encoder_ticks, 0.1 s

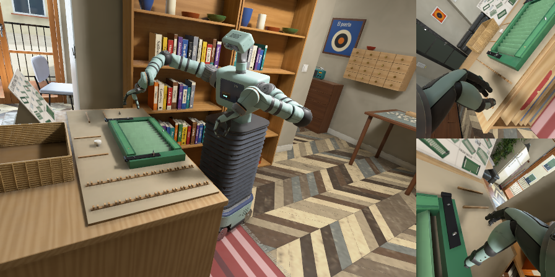R joints 102 66 -100 89 103 -104 150, 585 -342 123, 0 0 -100, 34 -94 0, 81, tips 12 -10 103, 20 89 104, 5 90 106. L joints 54 79 -25 105 105 -83 36, 539 325 191, 0 0 -100, -91 42 0, 12, tips 12 -27 104, 20 -51 105, 6 -52 105. Torso joints 191. Base. Camera 1319 934 600, -69 -60 -40, -70 71 13
3213,2800,912,3062,3220,869,3752,81,12,-10,103,20,89,104,5,90,106,2661,2942,1759,3242,3244,1105,2454,12,12,-27,104,20,-51,105,6,-52,105,191,0,0,2048

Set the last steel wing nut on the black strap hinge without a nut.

3182,2860,938,3099,3139,941,3636,71,12,2,104,20,78,105,5,83,105,2662,2942,1759,3244,3244,1104,2456,12,13,-27,104,20,-51,105,6,-52,105,191,0,0,2048
